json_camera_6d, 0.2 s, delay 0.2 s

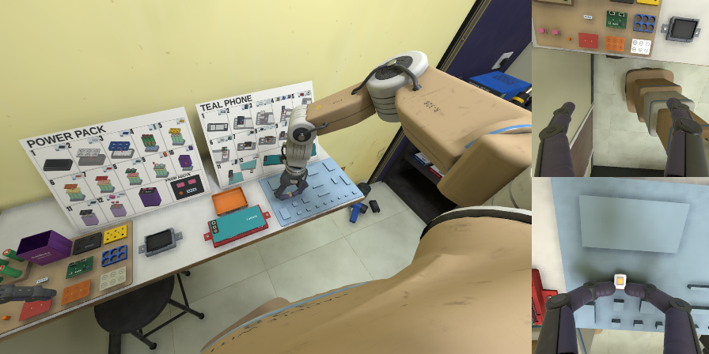R 87 70 737, -1 64 76, 91 -31 27, 10, tips 0 -14 129, 0 13 130. L -423 220 314, 0 65 76, 86 -39 33, 126, tips 0 75 146, 0 -74 147. Base. Head -30 50. Camera 618, 0 -64 -77
{"right": {"position": [0.087, 0.070, 0.737], "rotation": [-0.406, -0.701, 0.587, 0.914, -0.306, 0.267], "gripper": 0.010, "thumb": [0.000, -0.014, 0.129], "index": [0.000, 0.013, 0.130]}, "left": {"position": [-0.423, 0.220, 0.314], "rotation": [-0.507, -0.659, 0.556, 0.862, -0.387, 0.327], "gripper": 0.126, "thumb": [0.000, 0.075, 0.146], "index": [0.000, -0.074, 0.147]}, "base": [0.000, 0.000, 0.000], "head": [-0.531, 0.868]}

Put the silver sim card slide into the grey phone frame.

{"right": {"position": [0.088, 0.067, 0.733], "rotation": [-0.406, -0.701, 0.587, 0.914, -0.306, 0.267], "gripper": 0.000, "thumb": [0.000, -0.012, 0.129], "index": [0.000, 0.009, 0.128]}, "left": {"position": [-0.423, 0.219, 0.314], "rotation": [-0.507, -0.658, 0.557, 0.862, -0.387, 0.327], "gripper": 0.126, "thumb": [0.000, 0.075, 0.146], "index": [0.000, -0.074, 0.147]}, "base": [0.000, 0.000, 0.000], "head": [-0.531, 0.868]}
